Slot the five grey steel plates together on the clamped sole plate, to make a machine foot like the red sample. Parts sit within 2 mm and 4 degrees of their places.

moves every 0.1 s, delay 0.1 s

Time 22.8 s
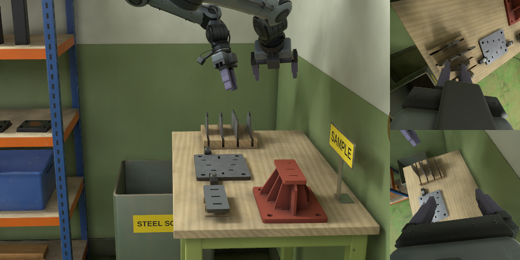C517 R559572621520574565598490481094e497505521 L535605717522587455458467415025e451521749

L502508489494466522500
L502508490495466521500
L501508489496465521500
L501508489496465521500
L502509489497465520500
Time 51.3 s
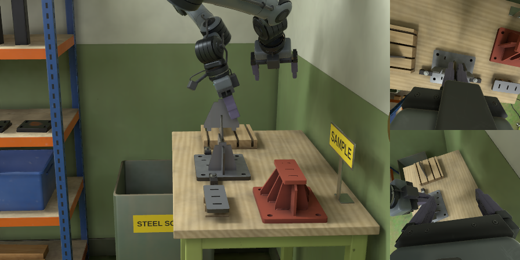C517 R559572621520574565598490481094e497505521 L532608636537593502504500400010e493523714

L500503499
L500501500
hold
hold
L500505500
L501510500500501501500
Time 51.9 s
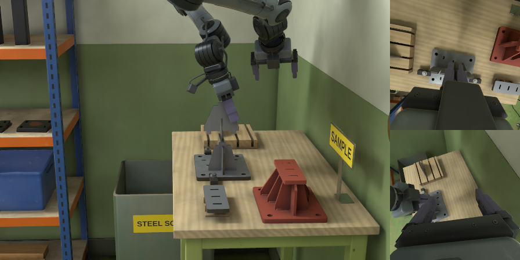C517 R559572621520574565598490481094e497505521 L532609635537593502504500400010e494523714

L501514500
L501516500
L500518500
L499519500e504499492
L499520500e504500490
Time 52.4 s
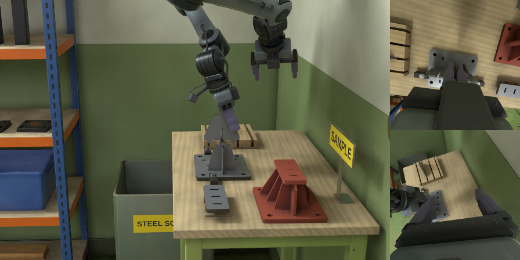C517 R559572621520574565598490481094e497505521 L532618635536593501504500400010e495523709

L500520500
L499520500
L500519500
L500516500
L500513501
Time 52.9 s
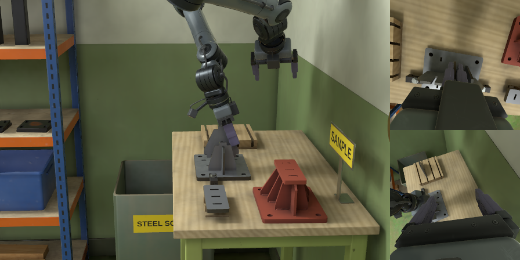C517 R559572621520574565598490481094e497505521 L532630635536593501504500400010e495524703

L499510501
L500508501
L500506501
L500504501
L500504501
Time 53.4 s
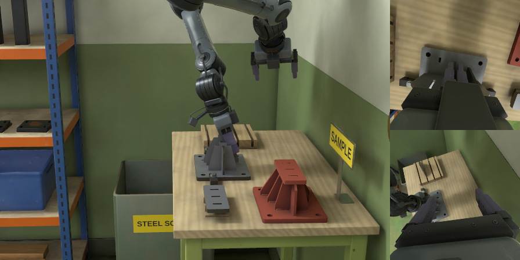C517 R559572621520574565598490481094e497505521 L532635635536593501504500400010e494525701

L500505501
L500504501
L500503501
hold
hold
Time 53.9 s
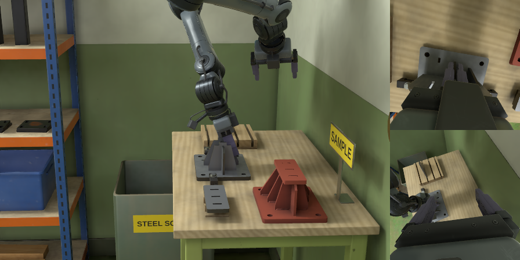C517 R559572621520574565598490481094e497505521 L532637635536593501504500400010e493526699

L500499500
hold
L500499500500500500500
hold
L500500500500500500515
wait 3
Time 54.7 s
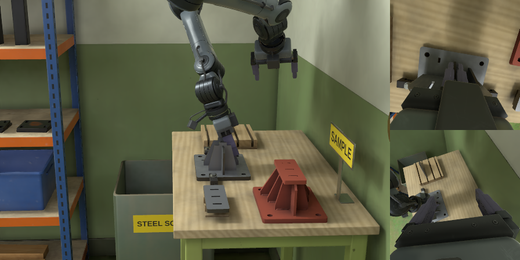C517 R559572621520574565598490481094e497505521 L532637635537593501503500400010e493526699

hold
hold
L500500500
L500496500
L500491501
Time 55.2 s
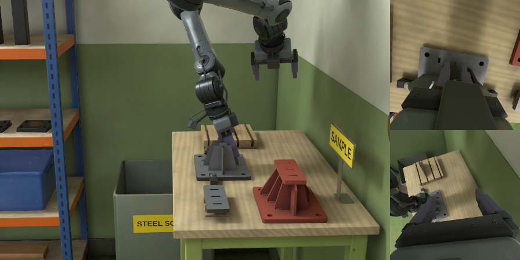C517 R559572621520574565598490481094e497505521 L532636635536593501503500400025e493526700

L500478502
L500465501
L501458505500499500500e503494527
L500457512500497500500e499495529
L499468524500488500500e488501527
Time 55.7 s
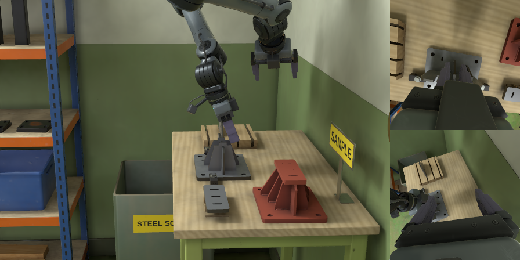C517 R559572621520574565598490481094e497505521 L532620637536593501505500400025e494523713

L497484535500478501500e477507522
L496495543500472501500e472509520
L496499548500471501500e471508521
L495501550500471501500
L495501551501471500500
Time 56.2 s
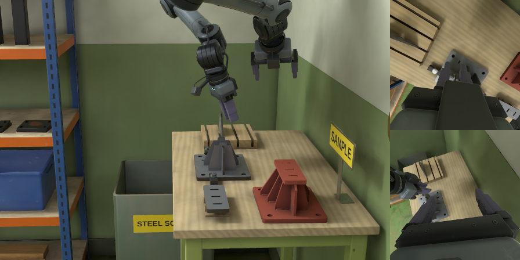C517 R559572621520574565598490481094e497505521 L530613656532594514542499409025e483526723

L494501550500471500500
L494501549500471500500
L495501549500472500500
L495501548500472500500
L495500549500472500500
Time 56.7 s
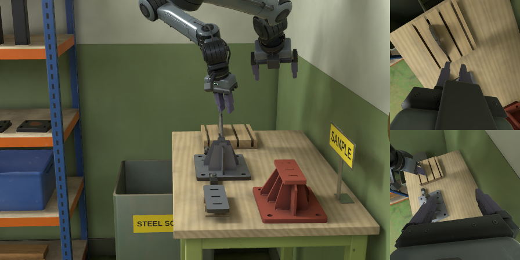C517 R559572621520574565598490481094e497505521 L527614686517594529586500449025e461530731

L494500548500472500500e474504498
L495501543500473500500e480504494
L496502536500475500500e485504491
L496504526500482500500
L497504517500489500500
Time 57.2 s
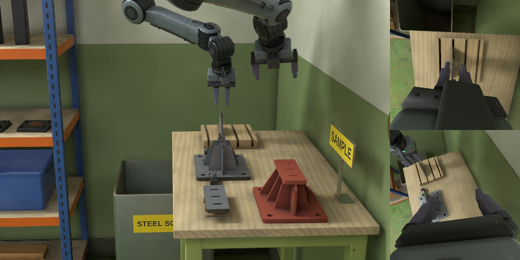C517 R559572621520574565598490481094e497505521 L525614709501594533600500497025e450532728

L499505511500494500500
L500507508
L501505505
hold
hold
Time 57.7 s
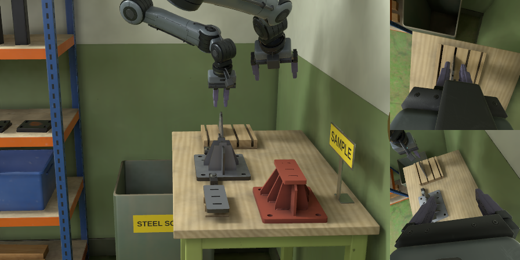C517 R559572621520574565598490481094e497505521 L524617714498594533600500505025e450532729

L500505499
L500511500
L500519500
L501527500
L500530500500501500500
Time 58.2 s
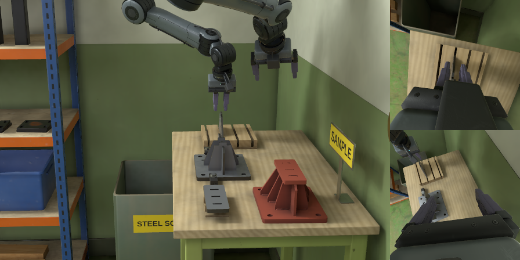C517 R559572621520574565598490481094e497505521 L524624714498594533600500505025e454532729

L500528500
L500522500
L501514500
L500506500
hold
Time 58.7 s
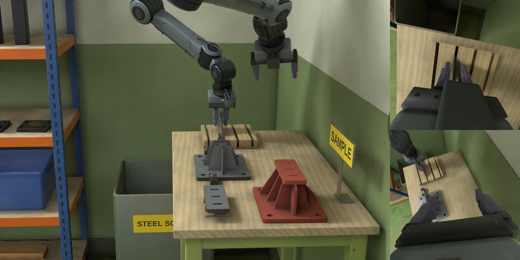C517 R559572621520574565598490481094e497505521 L525635714498594533600500504025e459532727

hold
L500500500500500500475
hold
hold
hold
hold
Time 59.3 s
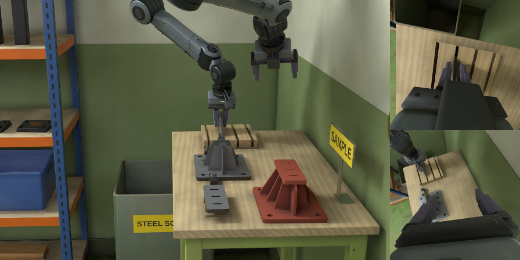C517 R559572621520574565598490481094e497505521 L524636714498594533600500504010e459532727

hold
hold
hold
R498503497500503503482 L501494500
R495506494501506506500 L501485500
R492511490501511511500 L500472500e488498508
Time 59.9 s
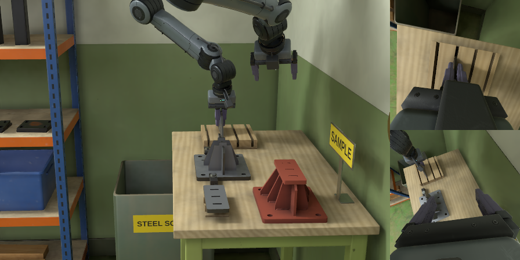C517 R558573620520574564597493478094e497505521 L524634714498594533600500504010e459532728

R489516486501516515500 L500460499
R486519483501519518500 L502453495
R485520481501521519500 L501454489500501500500
R486521480501522519500 L502465481500511500500
R485522480500522519500 L504478475500522500500
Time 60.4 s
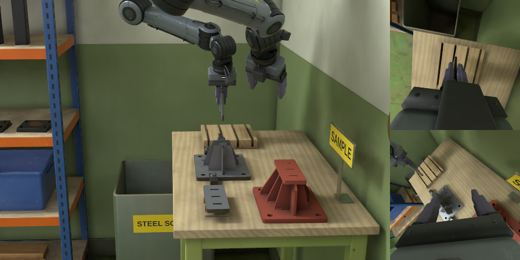C517 R551582612517578560582523448076e491507518 L525612710500594533600500501010e449533728

R485521481500523519500 L505489467500527500500
R486521481500523519500 L506494461500528500500
R485521480500523518500 L505496458500529500500
R485520480500524518500 L505497458499529500500
R485521481499524518500 L504497458499528501500e528496501
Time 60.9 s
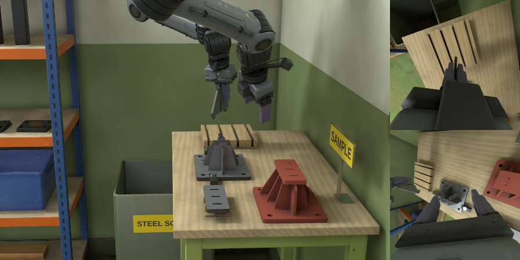C517 R543594601513583554539546420076e483509516 L527607691517594530587500450010e456530732

R486521481499524517500 L504497456499528501500
R486521480499524516500 L505496457499528501500
R485521480499524516500 L503497457499528501500
R484521481499524516500 L504497456499528500500
R485520481498525516500 L504497458499528500500
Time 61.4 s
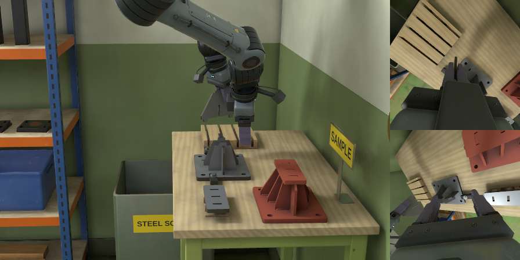C517 R534607589508588547479548415076e475512515 L529606665530594515544500410010e475527730

R485520481498525516500 L503498462500527501500e528493489
R486521480498525515500 L502499467500525501500
R485521480497526514500 L502500475499519501500
R485521481497526514500 L500502483499512501500
R484521481497526514500 L500505488
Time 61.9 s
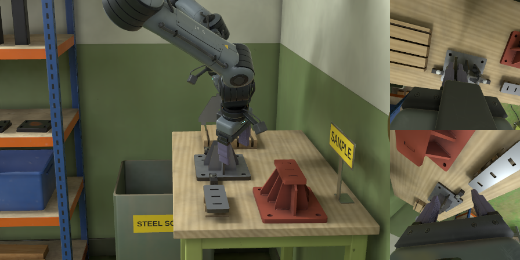C517 R525618578504591540429531437076e469515516 L530606649533594502505500400010e487523725

R486520480497526513500 L501506492500501500500
R485520480496526513500 L500506496
R485520481496526512500 L499504499
R486519483497524511500
R487517484497522510500
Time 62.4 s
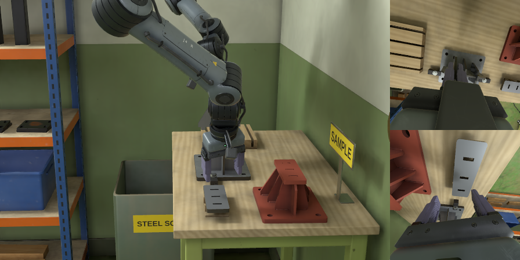C517 R517629568500594534403508478076e464518518 L530609647533594501504500400010e488523723

R492512488497516507500
R494508492498510504500
R498504496499505502500
hold
hold
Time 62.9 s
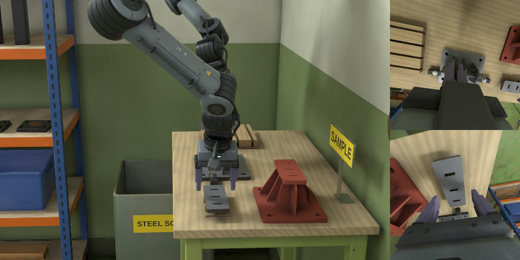C517 R514633564498595531400500496076e462519519 L530609647533594502504500400010e488523723

hold
L502504500
L503509500
L502513500
L500516500
